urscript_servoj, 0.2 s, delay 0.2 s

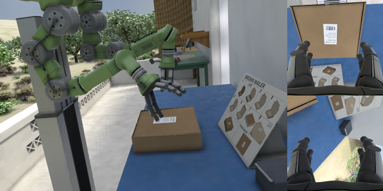R joints 0 -49 57 107 8 -87 49, 466 -272 253, 64 -29 -71, 64 -30 71, 126, tips 19 -74 147, 18 74 146, -18 74 146, -18 -74 146. L joints -21 -15 91 32 66 -151 -9, 454 42 251, -12 -1 -99, 6 100 -1, 126, tips 19 74 147, 18 -74 147, -18 -74 146, -18 74 146. Torso joints 822. Base. Camera 500 -1163 544, -14 95 -26, 99 11 -12
servoj([0.0022, -0.8568, 0.9924, 1.8627, 0.1314, -1.5129, 0.8497]) # right
rq_move(0) # right
set_thumb([0.019, -0.074, 0.147]) # right
set_index([0.018, 0.074, 0.146]) # right
set_middle([-0.018, 0.074, 0.146]) # right
set_ring([-0.018, -0.074, 0.146]) # right
servoj([-0.3650, -0.2585, 1.5917, 0.5507, 1.1459, -2.6373, -0.1539]) # left
rq_move(0) # left
set_thumb([0.019, 0.074, 0.147]) # left
set_index([0.018, -0.074, 0.147]) # left
set_middle([-0.018, -0.074, 0.146]) # left
set_ring([-0.018, 0.074, 0.146]) # left
set_torso([0.822])
set_base([0.000, 0.000, 0.0000])

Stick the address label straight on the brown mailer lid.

servoj([0.0196, -0.8596, 1.0047, 1.8691, 0.1495, -1.5259, 0.8341]) # right
set_ring([-0.018, -0.074, 0.147]) # right
servoj([-0.3463, -0.1769, 1.6156, 0.4703, 1.2776, -2.7828, -0.0416]) # left
set_index([0.018, -0.074, 0.146]) # left
set_middle([-0.018, -0.074, 0.147]) # left
set_base([0.000, 0.000, 0.0001])
